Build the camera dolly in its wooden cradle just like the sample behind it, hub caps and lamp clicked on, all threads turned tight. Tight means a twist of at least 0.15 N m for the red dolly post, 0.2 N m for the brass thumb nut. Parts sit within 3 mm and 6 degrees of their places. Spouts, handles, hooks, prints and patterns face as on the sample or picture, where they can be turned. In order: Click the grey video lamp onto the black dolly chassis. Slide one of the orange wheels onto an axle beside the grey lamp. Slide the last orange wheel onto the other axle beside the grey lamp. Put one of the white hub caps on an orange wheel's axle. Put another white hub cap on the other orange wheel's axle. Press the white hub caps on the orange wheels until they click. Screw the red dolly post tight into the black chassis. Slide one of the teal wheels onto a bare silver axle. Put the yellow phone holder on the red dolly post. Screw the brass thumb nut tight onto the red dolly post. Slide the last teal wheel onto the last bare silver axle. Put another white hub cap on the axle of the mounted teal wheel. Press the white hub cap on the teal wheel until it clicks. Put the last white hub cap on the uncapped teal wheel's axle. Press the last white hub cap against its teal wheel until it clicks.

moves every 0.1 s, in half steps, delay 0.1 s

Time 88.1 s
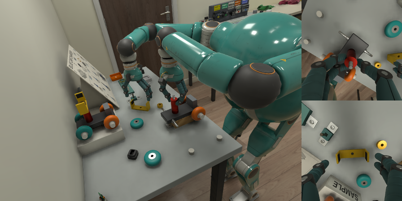C534 R467604422500600500592500461108t500437645i512562647m488562647e488549494 L508594389501600500418500557018t500518645i512480647m488486645e546551326

L496500495500516500500m500501500
Lt500489496i500513496m500505499
Lt500487495i500514495m500506498
hold
Lt500488495
Lt500491497i500510497m500504499
Lt500497499i500503499m500501500
Lt500501500i500499500m500499500
Lt500502500i500498500m500498500
Lt500503500i500497500m500497500
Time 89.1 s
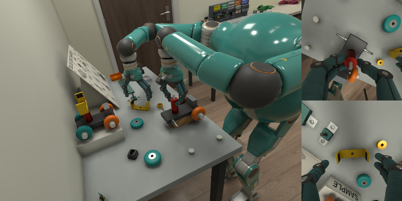C534 R467604422500600500592500461108t500437645i512562647m488562647e488549494 L508594388500600500424500565021t500519645i512479647m488483646e546551326

L498502499500500500500t500504500i500496500m500496500
Lt500513500i500489500m500486500
L500500500t500520500i500481500m500475500
Lt500521500i500481500m500477500
Lt500514500m500485500
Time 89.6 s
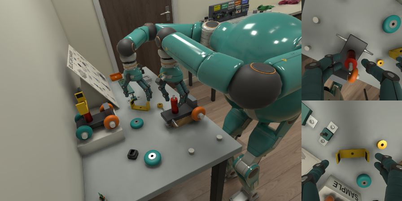C534 R467604422500600500592500461108t500437645i512562647m488562647e488549494 L508594388500600500424500565053t500535646i512465647m488466647e546551326

Lm500494500
hold
hold
L500496500
L500490500
L498480499
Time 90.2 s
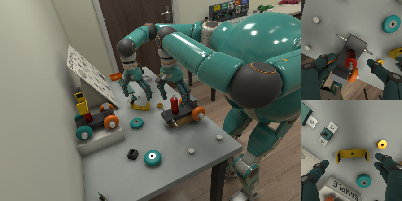C534 R467604422500600500592500461108t500437645i512562647m488562647e488549494 L508594388500600500424500565072t500545646i512456647m488456647e546551326

L498472496500498500500
L496470492500494500500
L493472487500488500500
L487480475501480498500
L481492465503474500500
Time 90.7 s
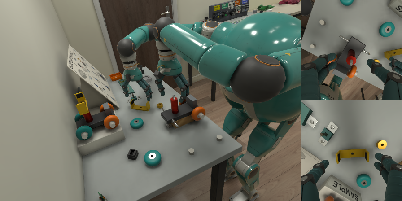C534 R467604422500600500592500461108t500437645i512562647m488562647e488549494 L507586386501600501419500559072t500545646i512456647m488456647e546547326

L478504460503470500500
L476510456504466498500
L476514456504466498500
L476516456503466500500e515500481
L477518457501464498500e513502483
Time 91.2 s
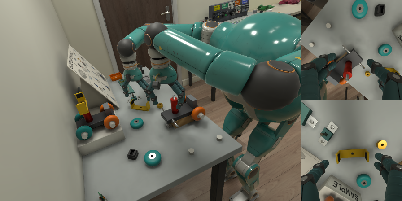C534 R467604422500600500592500461108t500437645i512562647m488562647e488549494 L500588374501600504405500532072t500545646i512456647m488456647e550549321

L479518458503464500500
L478522460503466500500
L476520459503466500500
L479524458503466500500
L479524458503466502500
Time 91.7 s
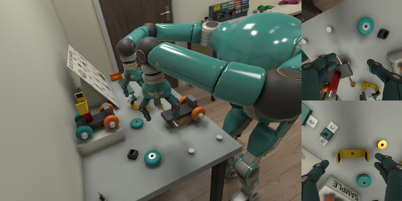C534 R467604422500600500592500461108t500437645i512562647m488562647e488549494 L494594363501600508400501499072t500545646i512456647m488456647e553551317

L479524461503464502500
L479526461503464500500
L478526463504466501500
L481528463503466502500
L481530463503466502500
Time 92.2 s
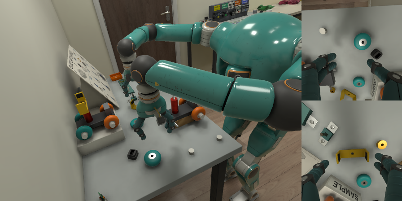C534 R467604422500600500592500461108t500437645i512562647m488562647e488549494 L488601352497599511406501466072t500545646i512456647m488456647e555555313

L481532465502466501500
L485530471502470501500e508508493
L487526477502474501500
L491518483500480503500
L495514491500488503500
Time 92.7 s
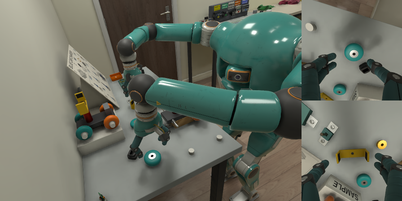C534 R467604422500600500592500461108t500437645i512562647m488562647e488549494 L484609344493599511420501440072t500545646i512456647m488456647e557559311

L498506496
hold
L500500500
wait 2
R501504498 L499502502
R500508497500498500500 L499508502
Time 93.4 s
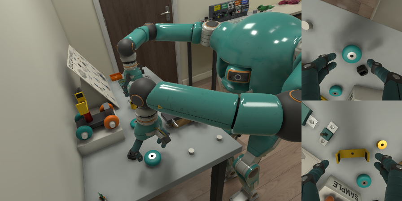C534 R467604422500600500592500461108t500437645i512562647m488562647e488549494 L483610343491599511422500438072t500545646i512456647m488456647e558560311

R500516497 L497514500
R502520497 L498520499
R502524497 L498524499
R501526498 L499524502
R500526500 L499522502
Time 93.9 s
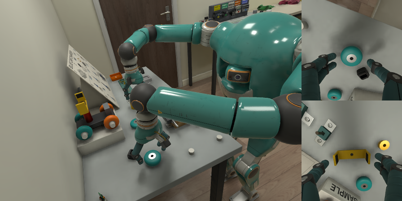C534 R467609422500600500593500462108t500437645i512562647m488562647e488551493 L483614343491599511422500438072t500545646i512456647m488456647e557562311

R500522500 L500520500
R500516500 L500514500
R500510500 L500508500
hold
hold
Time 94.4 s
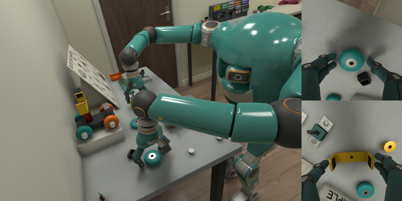C534 R467614421500600500593500462108t500437645i512562647m488562647e488554493 L483619343491599511422500438072t500545646i512456647m488456647e558565311

hold
Rt500506500i500493499m500493499 Lt500492500i500508500m500508500
Ri500490499m500490499 Lt500488500i500512500m500512500
Ri500496500m500496500 Li500512500
Ri500496500m500496500 Lt500495499i500504499m500504499
Rt500501500 Lt500490498i500507499m500507499
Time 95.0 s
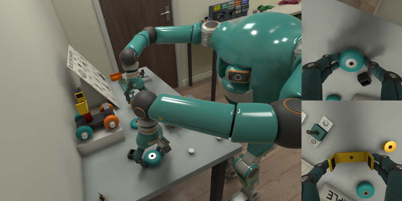C534 R467614421500600500593500462095t500442645i512555647m488555646e488554493 L483619343491599511422500438055t500536646i512465647m488465647e558565311

Rt500502500 Lt500483496i500511498m500511498
Rt500504500 Lt500483496i500513498m500512498
Rt500504501i500497501m500496501 Lt500482495i500515497m500515497
Rt500510501i500491501m500491501 Lt500482496i500516497
Rt500517500i500485500m500485500
R500498500t500519500i500485500m500485500 L500496500
R500492500t500520500i500485500m500484500 L500492500
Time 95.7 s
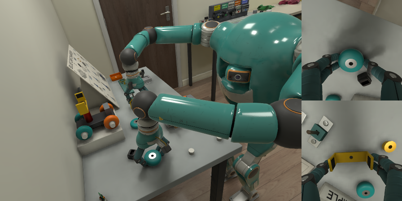C534 R467614421500600500593500462090t500444646i512552647m488552647e488554493 L483619343491599511422500438052t500534645i512465647m488465646e558565311

R498480493500504500500t500517500i500487500m500487500 L500486500498498499500
R498466483500508500500t500514500i500489500m500489500e498482483 L502482501498492496500
R502452468500514500500t500511500i500491500m500491500e498472470 L503480502495484494500
R505438454500522500500t500509500i500493500m500493500 L503480502492478491500
R517430442500528500500t500507501i500495500m500494500 L503480502489474489500
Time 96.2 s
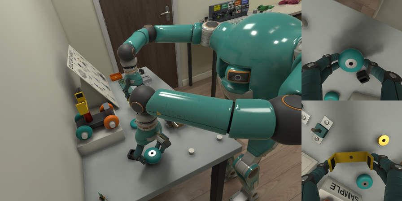C534 R467607418500600500590500456090t500444645i512551647m488551647e487550489 L483615343494599508426501433052t500534645i512465647m488465646e556563312

R529430439500530500500t500506501i500496500m500495500 L506486505487470487500
R541432438499530502500t500505501i500496500m500496500 L506488505490468487500e480480523
R552436439499532502500i500497500m500497500 L508488503491468485500
R563440445500532500500 L509488505491468485500
R570446448500532500500i500496500m500495500e514458453 L509490505491468485500
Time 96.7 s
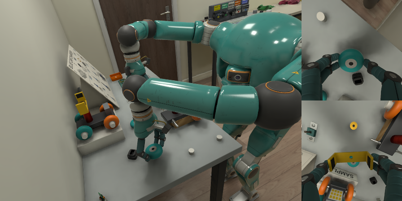C534 R476588401500600500574500433091t500443646i512552647m488552647e488541474 L485611344505600498448501415052t500534645i512465647m488465646e551558318

R577452453500532500500t500507500i500494500m500494500 L509490505492468484500
R582458460500532500500t500508500 L509490505492468484500
R583468468498530499500 L511492506495468484500
R577476476498528499500t500507501 L510492503496468482500e486486525
R562486485500522500500t500506501 L510494503496470482500e485484526
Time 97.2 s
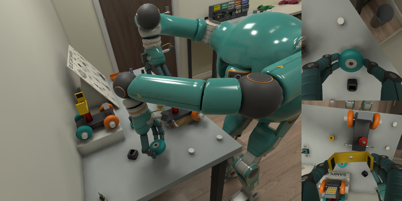C534 R498575390500600500551500414090t500444645i512552646m488552646e492532463 L488609345521598496477501403052t500534645i512465647m488465646e546556325

R542492492500514500500i500496501m500495501 L510492503498470483500e486484525
R522498497t500505500i500496500m500496500 L512494504498468483500e487488523
R508500499500502497500 L512496504499468484500e488494519
Rt500507500i500494500m500494500 L513496503501468483500e491496518
Rt500508501 L512496501503468482500e492500517
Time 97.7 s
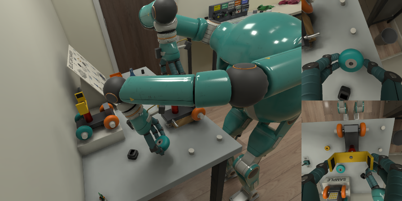C534 R508573387500600500540500408091t500443645i512552647m488552646e494529460 L491607346538592503507500400052t500534645i512465647m488465646e543553331

Rt500507501i500496500m500495500 L513498503503468482500
Rt500505501m500496500 L513500503503468482500
Ri500497500 L509496502504476488500
Rm500497500 L504500501
L502500501501498498500
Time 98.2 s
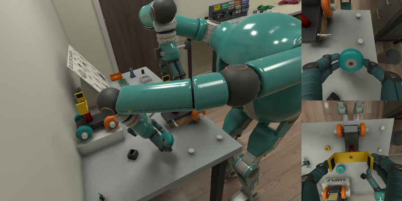C534 R508573387500600500540500408091t500443645i512552646m488552646e494529460 L495606347549585519535500406052t500534645i512465647m488465646e541555334

Rt500505500
Rm500496501
L503500500500492497500
Rt500505501 L509498502505480491500e502496497
Rt500506501i500495500m500495500 L514498501508470486500e505496491
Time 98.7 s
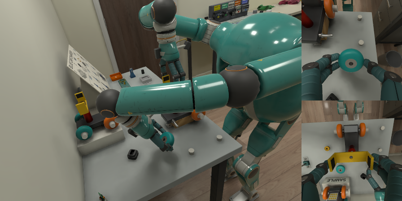C534 R508573387500600500540500408091t500444645i512552646m488552647e494529460 L495606348550584521538500408052t500534645i512465647m488465646e541555334

Rt500508501i500494501m500494500 L514500501508468486500e507502485
Rt500509501i500493501m500493500 L513502503509468485500e511510483
L513500503511468486500
L515502504511468486500
L516502502513468487500
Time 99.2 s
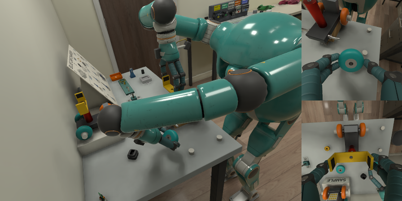C534 R508574388500600500540500408090t500444646i512552647m488552647e494529460 L499606349551575543563501423052t500534645i512465647m488465646e543556329

L516502502514468488500
L515502504513468490500
L516504505513468490500
L516504505515468491500e545508449
L515502504516468492500e545508451
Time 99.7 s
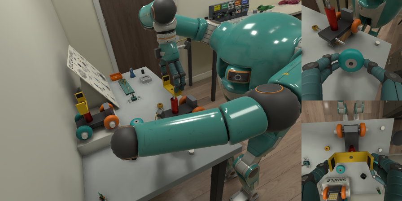C534 R508573387500600500540500408090t500444646i512552647m488552647e494529460 L503606350542563565584500446052t500534645i512465647m488465646e552560316

L515504504516468492500e550520452
L515504507518466493500e559534450
L515506507519468495500e564542453
L515504507518468496500e566544457
L515504507517468498500e569546463
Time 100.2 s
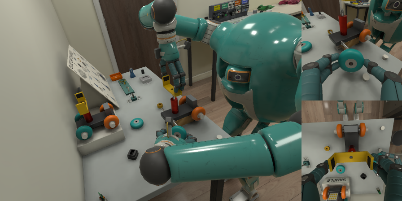C534 R508573387500600500540500408090t500444646i512552647m488552647e494529460 L507607352523548585597500474052t500534645i512465647m488465646e567567303

L515504507517468498500e570546468
L514508508518468499500e571548474
L514508511518468499500e573550478
L513506510517468501500e572550485
L511506511519468502500e573552491
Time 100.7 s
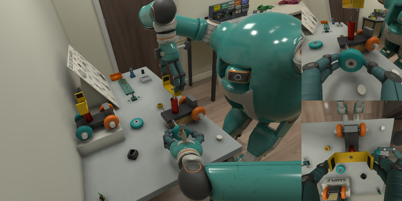C534 R508573387500600500540500408090t500444646i512552647m488552647e494529460 L510608355495533594600500505052t500534645i512465647m488465646e587580295

L510506513518468503500e571554497
L510508513518470503500e566554503
L509506512515474504500e558548507
L505506509510480503500e544540509
L504504505508486503500e529530508
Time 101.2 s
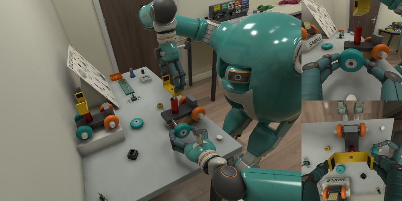C534 R508573387500600500540500408090t500444646i512552647m488552647e494529460 L512609358467518593594500533052t500534645i512465647m488465646e605594294

L502500504506492502500
hold
hold
hold
R500504500 L499502502e499510504
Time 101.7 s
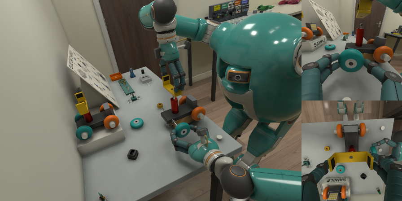C534 R508573387500600500540500408090t500444646i512552647m488552647e494529460 L512610359461514591592499540052t500534645i512465647m488465646e609598295

R503506500 L496504505e498518509
R503512500 L495506509502500501500e496520512
R503516500 L495506514503500502500e496522512
R501518498501502498500 L493508515e494518511
R501518498 L492506517502500501500
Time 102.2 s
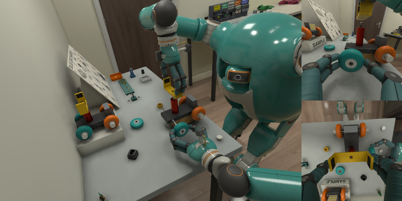C534 R508576387501600500540500408090t500444646i512552647m488552647e493530460 L511611361461512591592500540052t500534645i512465647m488465646e609602298

R500518500 L493502515
R500520500 L493502515
R500518500 L493498515
R500516500 L494500518
R500514500 L491500521
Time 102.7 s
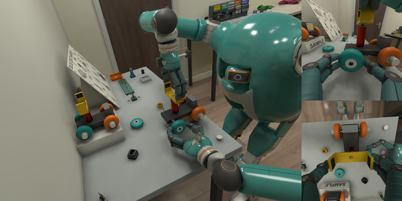C534 R508581387501600500539500408090t500444646i512552647m488552647e492533459 L509612365461511591592500540052t500534645i512465647m488465646e606604299

R500508500 L491500521
R500504500 L493500519
L492500517
L493500512
L497500508
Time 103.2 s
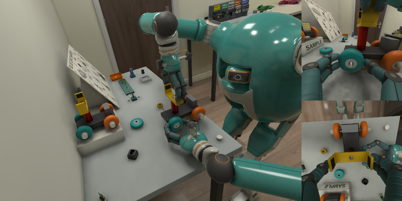C534 R508583387501600500539500408090t500444646i512552647m488552647e492534459 L507612371461511591592500540052t500534645i512465647m488465646e603606300

hold
Rt500507500i500494500m500494500
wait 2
Rt500504500i500497500m500497500 Lt500491499i500508499m500508499
Rt500500501i500501500m500501500 Lt500499500i500501500m500501500
Rt500499500i500502500m500502500 Lt500501500i500498500m500498500
Rt500498500i500503500m500503500 Lt500502500i500497500m500497500
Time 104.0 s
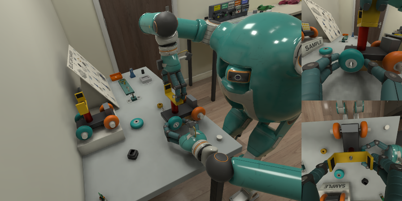C534 R508583387501600500539500408093t500442645i512552647m488552646e492534459 L507612371461511591592500540054t500536645i512464647m488465646e603606301

Rt500497500i500504500m500504500 Lt500503500i500496500m500496500
Rt500494500i500508500m500508500 Lt500509500i500492500m500492500
Rt500496500 Li500494500m500493500
hold
Lm500498500
hold
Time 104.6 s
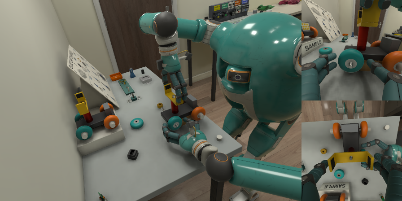C534 R508583387501600500539500408106t500437645i512561647m488561647e492534459 L507612371461511591592500540072t500545645i512456647m488456646e603606301

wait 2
R500498500 L501500498
R500492500 L503500492
R502484501 L507500485
R502476501500498500500 L512498479497500498500
R504468505500494500500e506478505 L514496475491500495500
R509464515500490500500 L518492473485500493500
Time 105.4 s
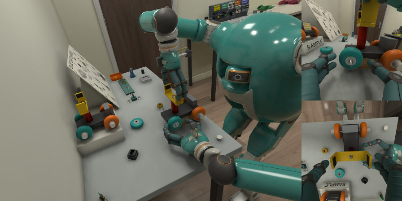C534 R509580387501600500540500408106t500437645i512561647m488561646e492532459 L508611368461513591592500540072t500545645i512456647m488456646e604605300

R513466525500482500500 L523490477477500490500e515438464
R515480537500474500500 L526490482470500487500
R513488545500468500500e495498539 L527482485467500487500
R508498552500466500500e496496545 L527480488467500487500
R501518554501464498500 L529486492467500484500
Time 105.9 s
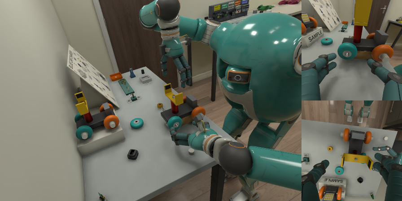C534 R512572395500600500557500418106t500437645i512561647m488561646e492529466 L515609362463537585592500540072t500545645i512456647m488456646e608587291

R492528549500464500500 L529486492465500486500
R485538546500464500500 L531490493467500484500
R481542541500464500500 L531488496467500484500
R479544537502464501500 L531490499465502486500
R476546534502464501500 L531492499465502486500
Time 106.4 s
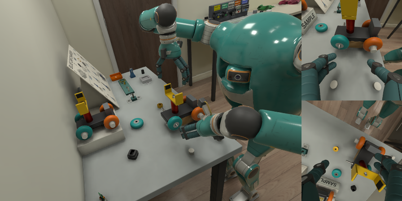C534 R509581409500600500582500443106t500437645i512561647m488561646e489536480 L523606360470567568591500540072t500545645i512456647m488456646e608568288

R472548529500464500500 L531494499467500484500
R470550525500464500500 L533496500467500484500
R471550521500464500500 L532498502467500484500
R471550518500464500500 L532500502467500484500
R468552516500464500500 L530504500465500486500
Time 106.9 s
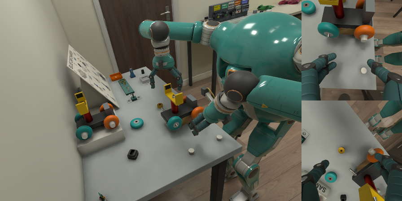C534 R502594416500600500597500474106t500437645i512561647m488561646e488545489 L533605360481589543592500540072t500545645i512456647m488456646e602560289

R467552513500464500500e501522516 L529508502465500486500
R470548510500466500500 L528512504467500484500
R472544506500470500500 L526516502467500484500
R478534503500476500500 L522518502468502486500
R486522499500484500500 L517518501471502488500
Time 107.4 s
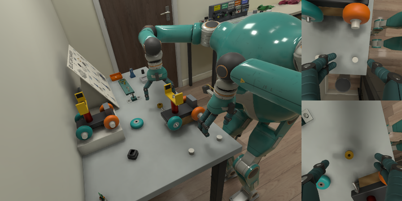C534 R493608419500600500600500507106t500437645i512561647m488561646e488552494 L541608359495599512591500541072t500545645i512456647m488456646e587558292

R493512499499492502500 L513516503479500491500
L509512502486500495500
R500500500500500500500 L504508501492500497500
R500500500 L500502500497500498500
L500500500
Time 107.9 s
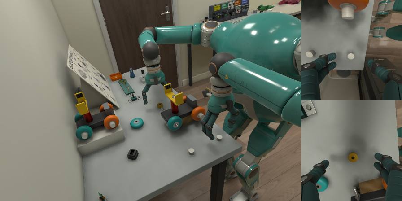C534 R491611419500600500599500514106t500437645i512561647m488561646e488554494 L544612359502600494592501540072t500545645i512456647m488456646e577559297

hold
hold
Rt500512500i500492500m500491500
Rt500515500i500488500m500488500
Ri500488500m500488500
Ri500488500m500488500
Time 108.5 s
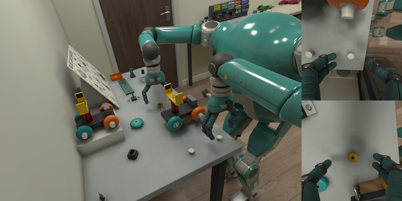C534 R491611420500600500599500514091t500446645i512555647m488554646e488554494 L544612359503600493592500540072t500545645i512456647m488456646e577559297

Ri500488500m500488500
Rt500503500i500488500m500488500
Rt500505500i500488500m500488500
Rt500508500i500488500m500488500
Rt500509500i500495500m500495500
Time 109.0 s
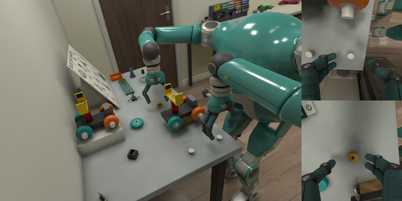C534 R491611420500600500599500514066t500454645i512537647m488537646e488554494 L544612359503600493592500540072t500545645i512456647m488456646e577559297

Rt500512500i500495500m500495500
Rt500511500i500497500m500497500
Rt500503499i500495499m500495499
Rt500502500i500498500m500498500
Rt500504500i500497500m500498500
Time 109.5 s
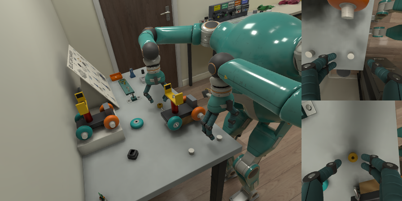C534 R491611420500600500599500514044t500467645i512528646m488528646e488554494 L544612359503600493592500540072t500545645i512456647m488456646e577559297

R500502500t500511498i500493499m500494499
R501506498t500501500i500499500m500499500
R501512498t500499500i500502500m500502500
R500516497500498500500m500504501
R500520497t500499501
